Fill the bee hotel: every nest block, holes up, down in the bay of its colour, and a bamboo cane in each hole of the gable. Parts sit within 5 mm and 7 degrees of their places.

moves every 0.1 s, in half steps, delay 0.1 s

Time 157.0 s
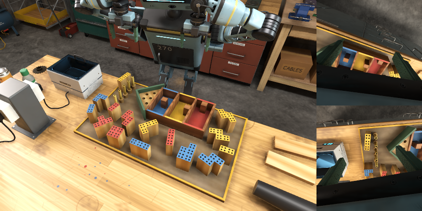C545 R458622493500600500595500469110e404595541 L544630483500600499595500468110e616600472

hold
R500494500e498508490 L500494500e497502495
R501480502e496518473 L501482502e491502486
R501466502498500501500e497514466 L501466502498500501500e489494485
R501454502e502492477 L500454500e486482489
R502442504498500501500e509466491 L499442503e486472493
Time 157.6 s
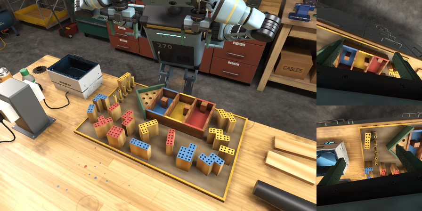C545 R458616493500600499595500469110e404598536 L544625483500600498595500468110e614599470

R502442504e508454503 L500444504498500501500e488468499
R501452502e506454508 L501454502e495468503
R500460500e506458508 L500460500e497468503
R500462500e506460508 L500462500e498468505
R500462500498500501500e506462508 L501462502e498468505
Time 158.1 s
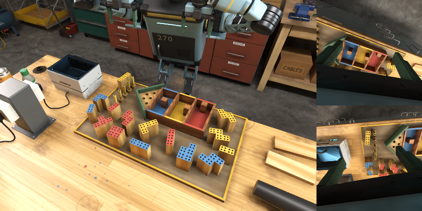C545 R459602494500600498595500469110e406587537 L544611484499600498595500468110e612591469

R500464500e507460510 L500462500e499468507
R502462499500500500500e508458512 L499462498e498468510
R500472496502500499500e509462514 L498472496502500499500e501476511
R497490493504500498500e505476511 L498488496e499490507
R497506493 L497502495502500499500e497506499
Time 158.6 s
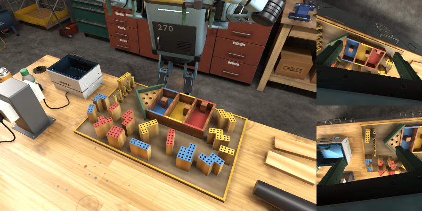C545 R459593494500600498595500469110e408576539 L544602484500600498595500468110e611583472

L498508496
hold
L501494502500500500500
hold
hold
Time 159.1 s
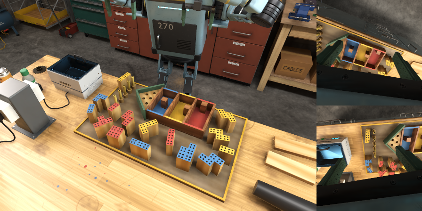C545 R458594493500600499595500469110e408575540 L543603483500600500595500468110e611584472

B502503499
L500498500 B505508498
B509512496
B512516495
B514520494
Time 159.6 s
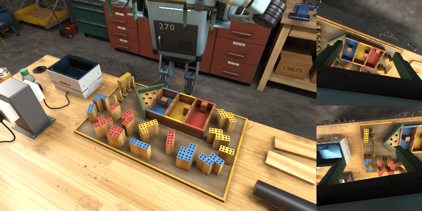C545 R460594490500600499595499468110e410575538 L545603480500600500595500467110e612584468

B516524493
B519528491
B522530491
B523532490
B524534490
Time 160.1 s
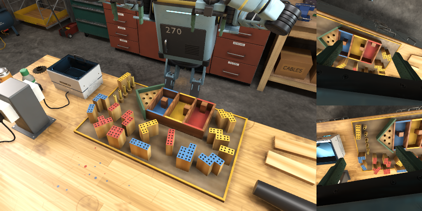C545 R468594478500600499594499465110e419575528 L553603465500600500594500465110e619583453

B526537489
B527537488
B527538488
B527538488
B526537489
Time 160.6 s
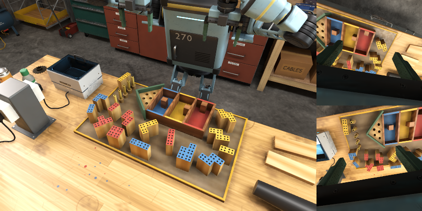C545 R478594461500600499592499461110e431575513 L562603444500600500592500461110e628583430

B525536489
B525535489
B524533490
B521530491
B519527491
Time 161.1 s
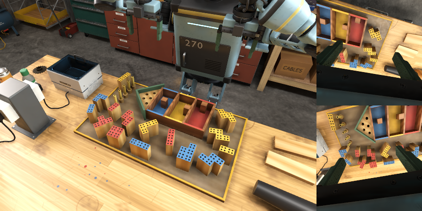C545 R487594444500600499590500457110e442575498 L571603424500600500590500457110e635583406

B517524492
B515521494
B512517495
B509513496
B506509497
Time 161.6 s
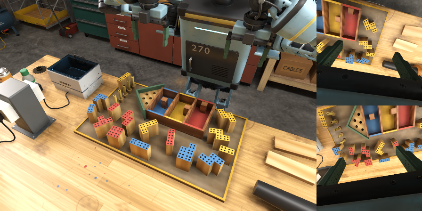C545 R493594434500600499589500455110e449575488 L575603411500600500589500455110e640583392

hold
hold
hold
hold
hold
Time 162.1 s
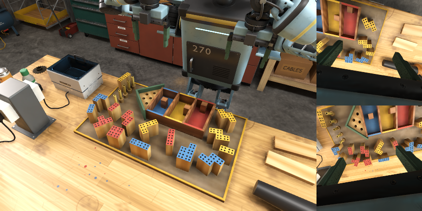C545 R493594433500600499589499455110e450575487 L576603411500600500589500454110e641583389

hold
hold
hold
R491536500500502500460e489498523 L499500498500506500460
R477572498500502500460e479498541 L498500492500516500460e508494503
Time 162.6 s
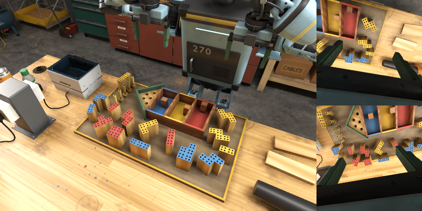C545 R493595433500600499589499455110e450575487 L576603410500600500589500454110e641583389

R442596494500506500460e469512552 L495500480500540500460e512484508
R409606489500510500460e462536551 L490500469500562500500e514476511
R387610489501512497467e458558544 L489500461500578500500e507490506
R379608486499514498500e465562538 L489500457498584501500e503498501
R379608486500514500500 L490504454498588501500e504490505
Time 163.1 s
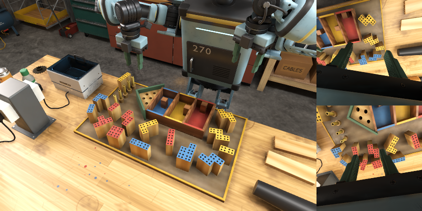C545 R472622430501600500585499447041e442582498 L574603403500600500555500417069e643580390

R385606485501514502500 L491506456500590500500e506492504
R405610489501512502500 L491530456500592500500e507500501
R430610491498508501500 L491562456498592501500e513510499
R462608494 L490588454498592501500e511532490
R486606498 L491602456500594500500e505556482
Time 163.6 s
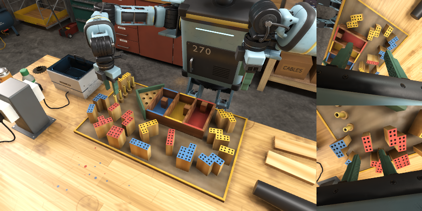C545 R446652427501600500579500439041e437597504 L571612391500600499475499403069e644580391

R499580498 L491608456501594502500e502566481
R502550499 L490608454499594503500e500566485
R502522499e500516500 L490608454498594501500e499562487
L491608456498594501500e496558491
L491612456498594501500e494558492
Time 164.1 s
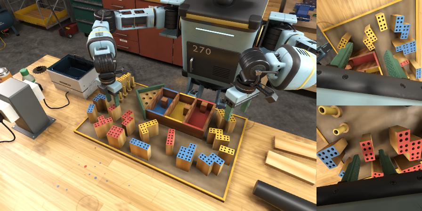C545 R446667427500600500579500439041e436604503 L569641378500600500410500457069e644596386

L490608454499592503500e490554493
L489596457498586501500e487556495
L489578463498578501500e486546498
L493550475498556501500
L497522484498532501500
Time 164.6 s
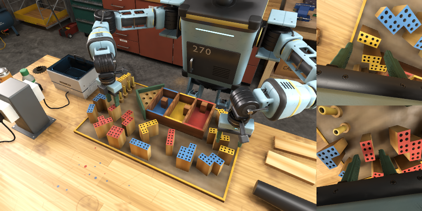C545 R446667427500600500579500439041e436605504 L566667367501600500406500533069e641611385

hold
L497498499500504500500
L498498501
hold
R500502500
R498508501
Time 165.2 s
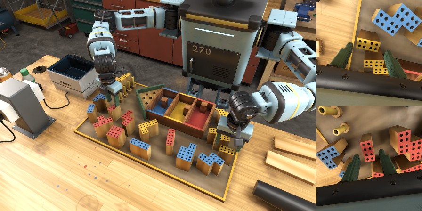C545 R446667427500600500579500439041e436605504 L566668366501600500409500542069e640612385

R494516501500502500500
R494530501
R497540499
R500538500
R500530500500500500495
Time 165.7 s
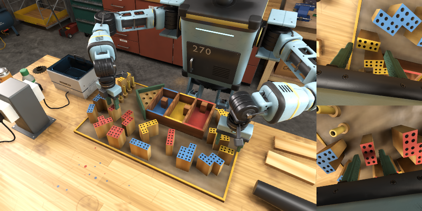C545 R445673427500600500579500438041e436607503 L566668366500600500409500542069e640612385

R500520500
R500510500
hold
hold
R500500500500500500479
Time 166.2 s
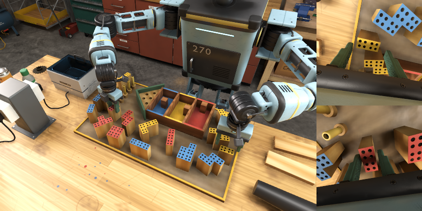C545 R445678427500600500579500438036e436609503 L566668366500600500409500542069e640612385

hold
hold
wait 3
R500488500
R500468500
R499434498
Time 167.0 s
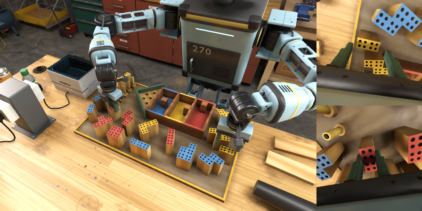C545 R445677427500600500579500438026e436609503 L566668366500600500409500542069e640612385

R500408500
R502406499
R509424500e504464498
R531456501
R560482501500496500500
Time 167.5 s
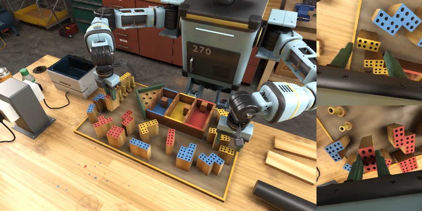C545 R445657427500600500579500438026e436601504 L566668366500600500409500542069e640612385

R593498501500494500500
R618498503500494500500
R631498503502494499500
R631500503502494499500e521486446
R631502503502494499500e527484439
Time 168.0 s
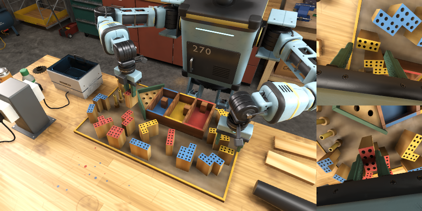C545 R471654427500600500581500442026e438599497 L566668366501600500409500542069e640612385

R631500503499494498500e534486431
R631500503499494498500e541490426
R630498504500494500500e550488422
R631498503500492500500e561488417
R631500503501492497500e570490417
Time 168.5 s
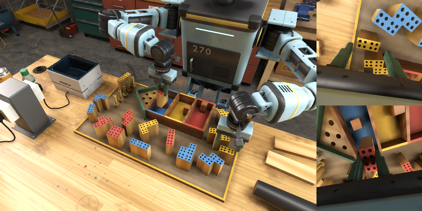C545 R507654428499600500584501446026e449595478 L566668366501600500409501542069e640612385

R631502503501494497500e578492417
R629498502500494500500e587490422
R629500502500494500500e594492428
R623500500499494498500
R600510502499494498500
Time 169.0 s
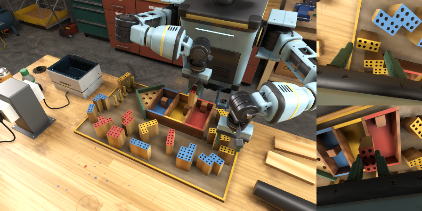C545 R542654429499600501588501452026e471592457 L566668366501600500409500542069e640612385

R572520502
R538524500
R513522499
R502514499
hold
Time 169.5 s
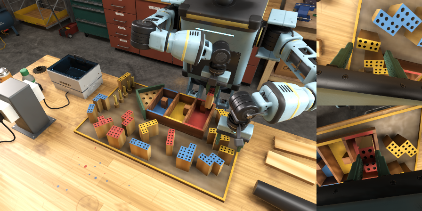C545 R559659429500600500589500454026e485595449 L566668366500600500409500542069e640612385

hold
hold
R500502500
R501506497
R502508495
R502510495
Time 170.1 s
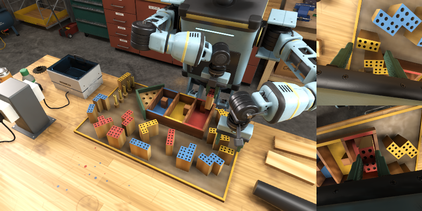C545 R559660428500600500589500454026e485596448 L566668366500600500409500542069e640612385

R500510496
R499510498
R500510500
R501508502
hold
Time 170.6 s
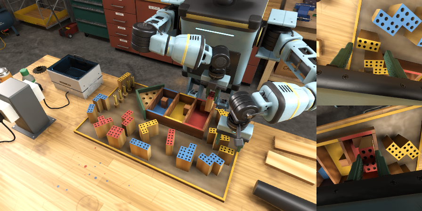C545 R559663428500600500589500454026e486597448 L566668366500600500409500542069e640612385

hold
R500510500 L504508498501498502500
R500522500 L505518497
R501536502 L505532497
R501544502 L502538499
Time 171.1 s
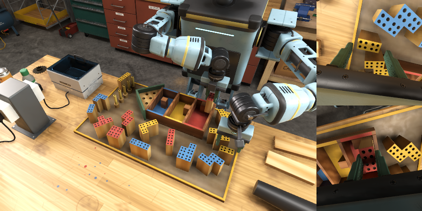C545 R559666428500600500589500454026e486599448 L566670366500600500409500541069e641613385

R501544502 L500536500
R501536502497500499500 L500528500500500500495
R501522502 L500516500
R500510500 L500508500
R500502500
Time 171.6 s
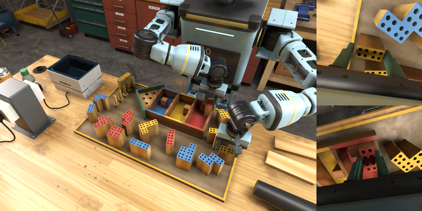C545 R560676428500600499589499454026e486604447 L567678366500600500409500541064e641617385

hold
R500500500500500500510 L501500502500500500479
R500500500500500500506
L500500500
hold
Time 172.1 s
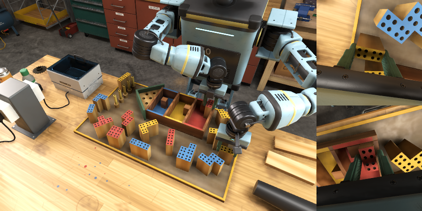C545 R560676428500600499589499454032e486605447 L567678366500600500409500541054e641617385

hold
hold
R500488500 L500494500
R500472500 L500490500
R497458499 L500486500
R495454498501506502500 L500486500
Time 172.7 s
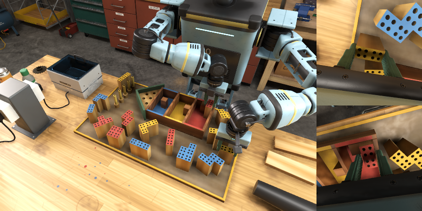C545 R559672428500600499589499454032e486603447 L567677366500600500409500541054e641617385

R478468490501522502500e483474510 L500480500
R454488482500540500540e466484518 L500472500
R427498472500564500540e446492527 L499464498
R409500465500582500540e436496534 L499460498
R400500460500590500540e434498539 L500458500
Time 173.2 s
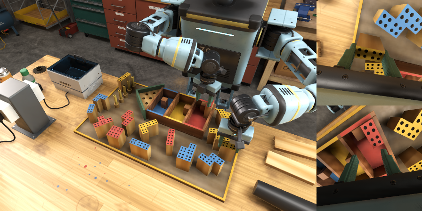C545 R548666423500600499566500425057e479598451 L567669366500600500409500541054e641614385

R399500459500592500533e441498539 L500454500
R397500458500594500500e445498539 L499436503
R397502459502594499500e451500538 L495426513
R397498459500594500500e461498536 L482444542
R397500458501594502500e466500531 L469476572500502500500
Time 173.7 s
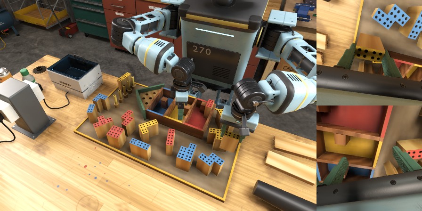C545 R520666412500600500484500401098e463598461 L566653368499600500409499541054e641607385

R397504459500592500500e472504526 L459496596e470492496
R397504459500592500500e477504522 L453500612502502499500e456492496
R405504461500584500500 L450496620
R417514468501574502500 L450500625502502499500
R446510479501550502500 L449498623
